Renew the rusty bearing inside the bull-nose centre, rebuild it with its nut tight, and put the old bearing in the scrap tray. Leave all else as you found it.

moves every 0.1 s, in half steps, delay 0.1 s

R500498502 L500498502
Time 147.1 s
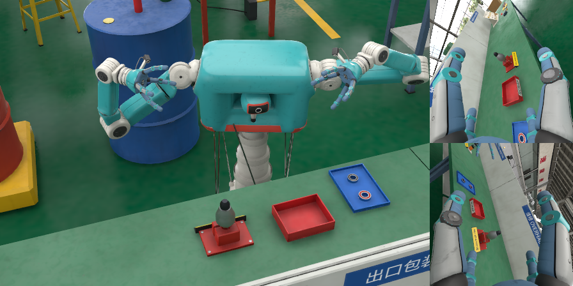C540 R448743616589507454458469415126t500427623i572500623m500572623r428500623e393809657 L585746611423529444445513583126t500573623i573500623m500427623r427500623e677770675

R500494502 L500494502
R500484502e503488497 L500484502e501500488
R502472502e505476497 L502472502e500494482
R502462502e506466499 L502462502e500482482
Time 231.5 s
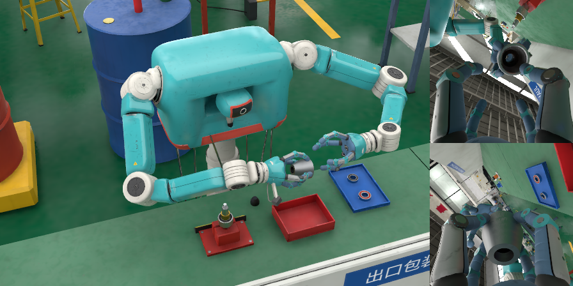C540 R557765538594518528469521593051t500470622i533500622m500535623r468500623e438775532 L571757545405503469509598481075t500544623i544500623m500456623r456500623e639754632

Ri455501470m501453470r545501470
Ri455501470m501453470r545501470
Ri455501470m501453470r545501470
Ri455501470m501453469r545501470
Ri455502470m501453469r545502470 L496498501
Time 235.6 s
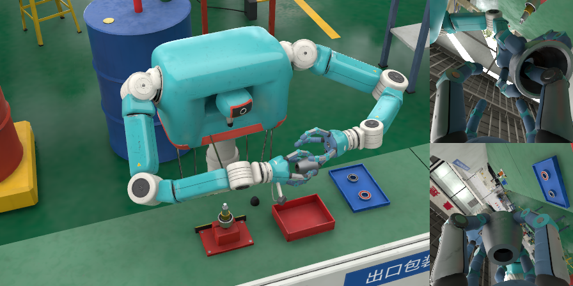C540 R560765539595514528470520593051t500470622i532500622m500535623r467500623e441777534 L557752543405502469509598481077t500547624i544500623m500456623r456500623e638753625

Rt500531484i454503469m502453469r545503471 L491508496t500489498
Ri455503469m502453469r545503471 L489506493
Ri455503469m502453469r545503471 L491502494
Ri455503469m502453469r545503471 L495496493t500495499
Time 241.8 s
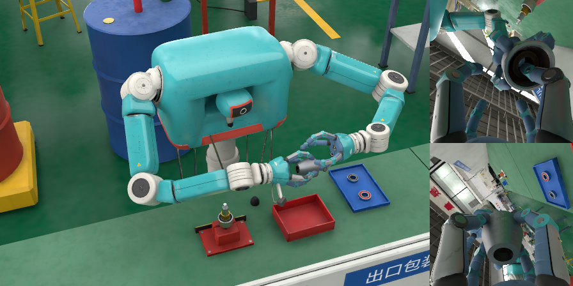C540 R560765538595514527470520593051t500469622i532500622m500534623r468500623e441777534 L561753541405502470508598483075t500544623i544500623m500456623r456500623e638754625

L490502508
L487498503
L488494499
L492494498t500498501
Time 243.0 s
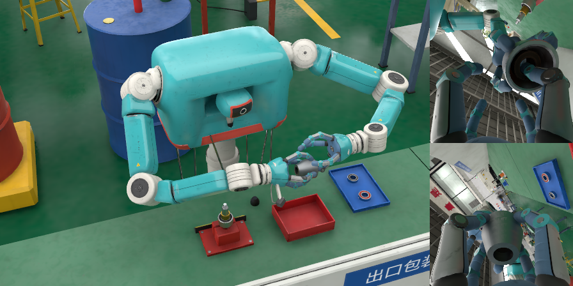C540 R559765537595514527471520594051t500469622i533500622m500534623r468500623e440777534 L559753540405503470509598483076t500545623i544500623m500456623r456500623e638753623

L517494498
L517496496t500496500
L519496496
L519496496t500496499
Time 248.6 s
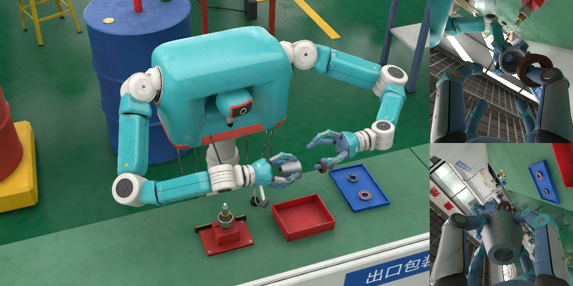C540 R547763535595514528470520593051t500470622i533500622m500535623r468500623e429778534 L567756546405503469509598481075t500544623i544500623m500456623r456500623e640753632

Ri455502470r545502470
Ri455502470r545502470
Ri455502470r545502470
Ri455503470r545503470
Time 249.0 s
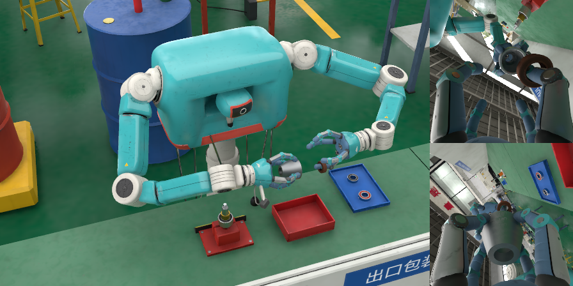C540 R547763535595514528470520593051t500470622i533500622m500535623r468500623e429778534 L567756546405503469509598481075t500544623i544500623m500456623r456500623e640753632

Ri455503470r545503470
R498496502i455503470r545503470 L500498502i495500500m500505500r505500500
R488494497495500505500i455503470r545503470 L498504502501502496500i488500500m500512500r512500501
R476494490490502510500i455503470r545503470 L498512500502506490500t500500499i488500500m500512500
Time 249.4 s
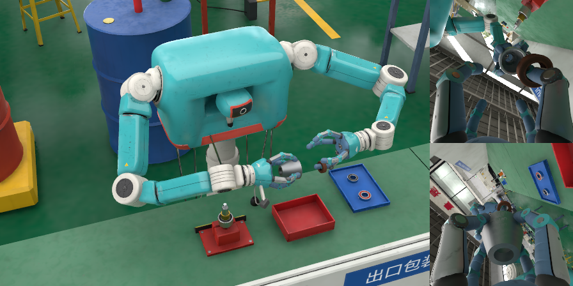C540 R547763535595514528470520593051t500470622i533500622m500535623r468500623e429778534 L567756546405503469509598481074t500544623i544500623m500456623r456500623e640753632

R459492482484502517500i455503470r545503470 L497520497502508484500t500500499i488500500m500512500r512500500
R448490476481502522500i455503470r545503470 L495528497503510480500t500500501i487500500m500512500r513500500
R443486473476502523500i455503470r545503470 L493536496503512478500t500500501i487500500m500512500r513500500
R438488474476502525500i455503470r545503470 L493540494503514476500i487500500m500512500r513500500
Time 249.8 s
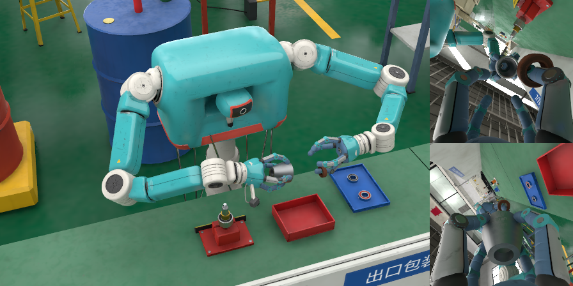C540 R539763531593528524469527591051t500470622i533500622m500535623r468500623e422770530 L566762545404514474519597482061t500545623i530500624m500470623r470500623e640751628

R436488473473502527500i455503470r545503470 L493540494504514474500i487500500m500513500r513500500
R439488472473502527500i455503470r545503470 L491538494504514472500t500495499i494500497m500506497r506500497
R439488472476502525500i455503470r545503470 L491538494504514472500t500482496i482500488m500518489r518500488
R439488472476504525500i455503470r545503470 L493540494504514474500t500469490i470500475m500529476r530500475
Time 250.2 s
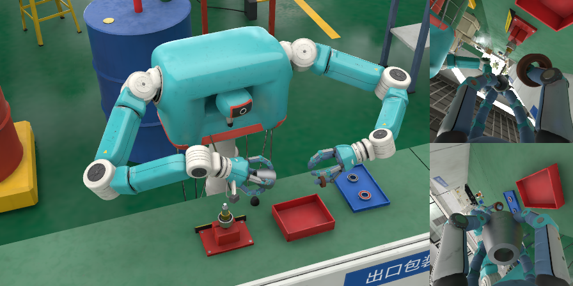C540 R526762525585550515464537586051t500470622i533500622m500535623r468500623e412757526 L565771544407532485535592482048t500545623i516500624m500483623r484500623e638748620

R439488472476504525500i455503470r545503470 L493540494504514474500t500466486i467500469m500533470r533500469
R439488472475502527500i455503470r545503470 L493540494502514474500t500478490i477500480m500524479r523500480
R437492471475502527500i455503470r545503470 L491538494502512474500t500485493i472500477m500530476r528500477
R436494467473502527500i455503470r545503470 L491540496504512472500t500493498i471500476r529500476
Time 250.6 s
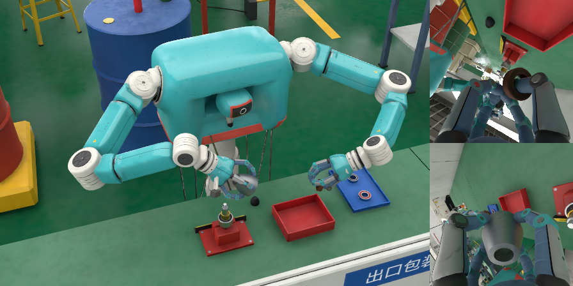C540 R512760518574568502457544579051t500470622i533500622m500535623r468500623e404745525 L563781542414550496550584479004t500511612i504500614m500493615r496500614e636746612

R436496465474502525500i455503470r545503470 L491540496504514472500t500499502i476500483m500526483r524500483
R435498463476502525500i455503470r545503469 L493538494504514474500t500503504i480500487m500521487r520500487
R434502458475502527500i455503470r545503469 L491538494504514474500t500507505i486500493m500515492r514500493
R432504458475504527500i455503470r545503469 L491540496504514474500t500510506i493500498m500508497r506500498
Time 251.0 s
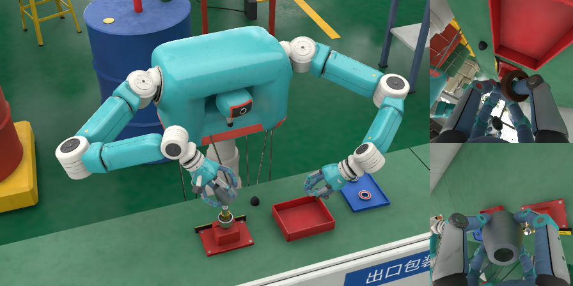C540 R497761510558580487449549571051t500470622i532500622m500535623r468500623e397737527 L562791541426566506563573475004t500511615i504500618m500493619r496500618e632744603

R429506453475504527500i455503470r545503469 L493540494504512474500t500505503i489500494m500512493r511500494
R429508451476502525500i455503470r545503470 L493540496503512476500t500490494i474500477m500527477r525500478
R429510451474502525500i455503470r545503470 L495540497503512480500t500477484i466500461m500535461r534500462
R429510451473502527500i455503470r545503470 L494538499502510484500t500480486i467500462m500534462
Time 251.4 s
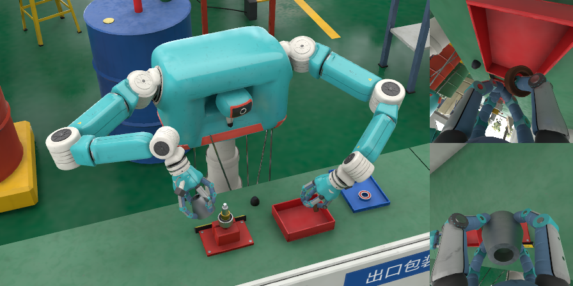C540 R481764499541586470441550563051t500470622i532500622m500535623r468500623e390731531 L561801540440579515573561470010t500517619i504500620m500493620r496500620e626743594

R429510451475502527500i455503470r545503470 L496538501501506486500t500488492i467500463m500534463
R429510451476504525500i455503470r545503470e476482517 L498538502501506486500t500496498i473500473m500529473r527500473
R433510454476504523500i455503470r545503470 L500532502501506488500t500501501i479500482m500522482r521500482
R440506458479502522500i455503470r545503470 L500524502500504492500t500507504i487500490m500515490r513500490
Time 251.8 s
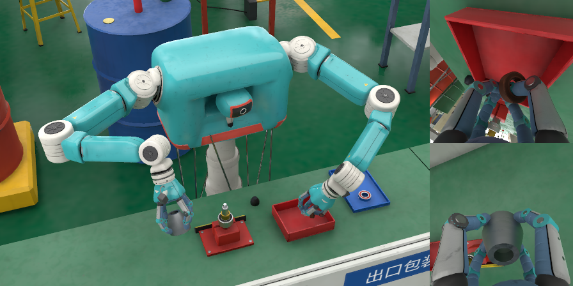C540 R465767488522586454432548555051t500470622i532500622m500535623r468500623e385728535 L560811539451585519578553466000t500507614i504500619m500494619r496500619e622745589

R455504471484502517500i455503470r545503470 L500510502t500512506i496500497m500506497r504500497
R473500482490502510500t500531483i455503470m500453469r545503469 Lt500515506i503500501m500498501r496500501
R487498493495500505500i455503470r545503469 Lt500505502i494500495m500508495r506500496
R496496501i455503470r545503470 Lt500487493i478500481m500524480r521500481
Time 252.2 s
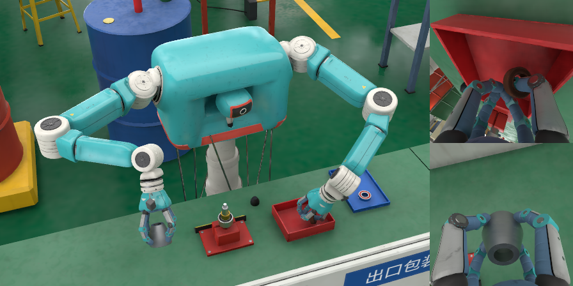C540 R455769480511581443427545551051t500470622i532500622m500535623r468500623e382727537 L560814539454587520579550465014t500519620i505500619m500492620r494500619e620746588

Ri455503470r545503470 Lt500473482i468500462m500535461r532500463
Ri455503470r545503470 Lt500477485i469500465m500533463
Rt500531484i455503470r545503470 Lt500488492m500532465r529500467
Ri455503470r545503470 Lt500496498i475500477m500527476r524500477
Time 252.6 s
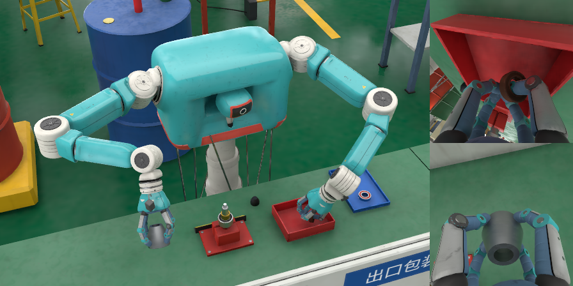C540 R454769480510581442426545550051t500470622i532500622m500535623r468500623e381727537 L560814539454587520579550465000t500507614i504500617m500494618r496500617e620746588

Ri455503470r545503470 Lt500501501i481500485m500521484r518500485
R502494502i455503470r545503470 Lt500507503i488500492m500514492r511500492
Ri455503470r545503470 Lt500512505i496500499m500506498r503500499
Ri455503470r545503470 L500498502t500515506i503500503m500498502r496500503
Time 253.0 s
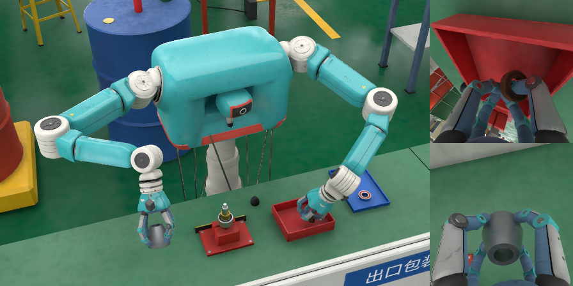C540 R454769479510581442426545550051t500470622i532500622m500535623r468500623e382727537 L560814539454587520579550465004t500510616i504500617m500493618r495500617e620746588

R499494504i455503470r545503470 Lt500505503i494500497m500508496r505500498
Ri455503470r545504470 Lt500487493i478500481m500524480r521500482
Ri455504470r545504470 Lt500473482i468500462m500535461r532500463
Ri455504470r545504470 Lt500477484i469500464r530500465
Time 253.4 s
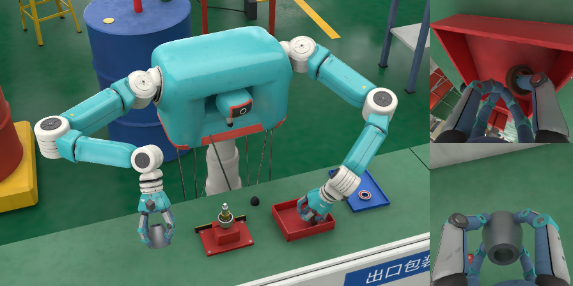C540 R454769480510581442426545550051t500470622i532500622m500535623r468500623e382727537 L560815539454587520579550465013t500519620i504500618m500492620r495500618e620746588

Ri455504470r545504469 Lt500488492i470500466m500532465r529500467
Ri455504470r545504469 Lt500496498i475500476m500527475r524500476
Ri455504470r545504470 Lt500502501i481500484m500521484r518500485
Ri455504470r545504470 Lt500507504i488500492m500514492r511500493
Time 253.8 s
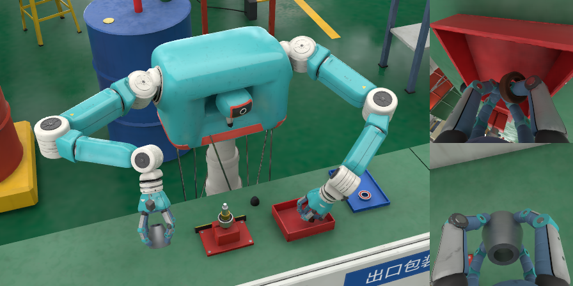C540 R454769480510581442426545550051t500470622i532500622m500535623r468500623e382727537 L560815539454587520579550465001t500508614i503500617m500494618r496500617e620746588

Ri455504470r545504470 Lt500512505i496500498m500506498r503500499
Ri455504470r545504469 L497498503499500496500t500512505i499500500m500502499r499500500
Ri455504470r545504469 L493500505493500484500t500513505i513500504m500490503r486500504
Ri455504470r545504470 L491502504489500477500t500515504i530500505m500474504r470500505
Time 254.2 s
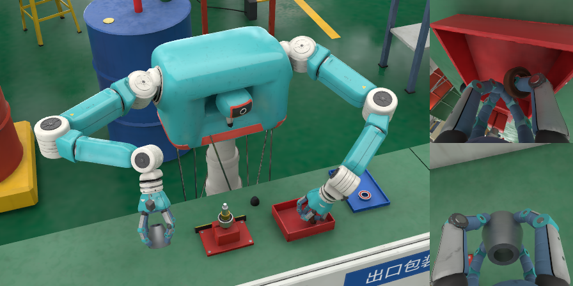C540 R454769480510581442426545550051t500470622i532500622m500535623r468500623e382727537 L560815539455587520580549465014t500519619i505500618m500492620r494500618e620746588

Ri455504470r545504470 L493504505488500473500t500514503i535500504m500468503r466500505
Ri455504470r545504470 L495504505488500471500t500511501i527500502m500475501r475500502
Ri455504470r545504470 L497504503488500471500t500507500i514500500m500487500r488500500
Ri455504470r545504470 L495506503488500471500t500504500i504500500m500496500
